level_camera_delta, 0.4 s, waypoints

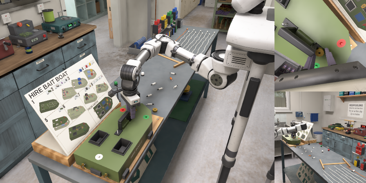R -44 688 861, 0 100 0, -47 0 88, 32. Base. Camera 790, -1 55 84, 100 2 0

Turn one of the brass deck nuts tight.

R498500501500395500500 B500500500
